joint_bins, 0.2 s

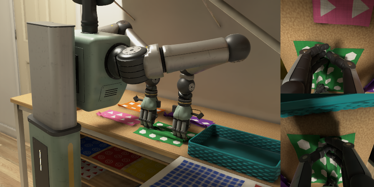R joints 107 43 -123 128 -66 -2 -18, 399 -206 798, -1 0 -100, -99 -16 1, 0, tips 0 -4 141, 23 3 144, 0 7 146, -23 2 144. L joints 103 4 -113 114 -65 4 26, 375 -23 798, -1 0 -100, 99 15 -1, 0, tips 0 7 142, 23 -5 144, 0 -10 146, -23 -4 144. Torso joints 646. Base. Camera -648 -1022 1373, 66 69 -28, 73 -69 3

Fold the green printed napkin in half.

128 128 128 128 128 128 128 0 128 130 128 128 127 128 128 127 128 128 127 127 128 128 128 128 128 128 128 0 128 128 128 128 128 128 128 128 128 128 128 128 128 128 128 128
